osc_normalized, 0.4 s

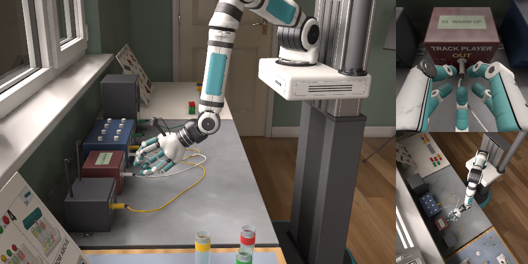R 619 221 808, 81 -9 -59, -53 -53 -66, 23, tips 0 -27 147, 25 -8 147, 14 20 147, -4 6 136, -23 -8 147. Base. Camera 625 1408 1357, -14 -93 -35, -99 15 1

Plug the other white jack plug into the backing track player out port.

[-0.393, 0.041, 0.392, 0.000, 0.000, 0.000, 0.10, 0.000, -0.085, 0.000, 0.084, -0.026, 0.000, 0.055, 0.069, -0.001, -0.060, 0.084, 0.008, -0.085, -0.027, -0.001, 0.000, 0.000, 0.000]
